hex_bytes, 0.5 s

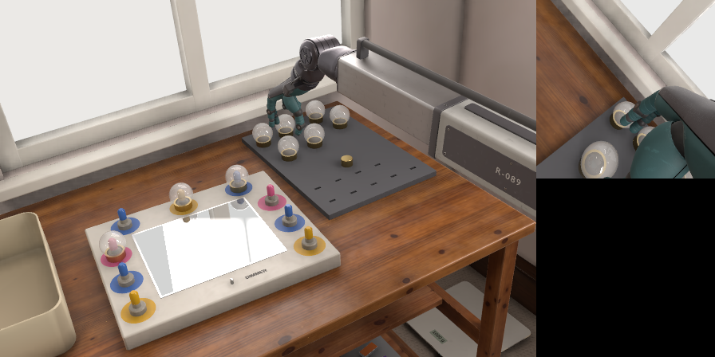R -24 683 1291, 0 100 0, -69 0 72, 64, tips 14 8 122, 24 87 123, 6 87 123, -8 31 78, -18 32 70. Base. Camera 1566, -5 54 84, 100 10 0

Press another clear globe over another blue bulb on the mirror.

7F180084D8008008004ED800800800800800800800800800800800800800800800800800800
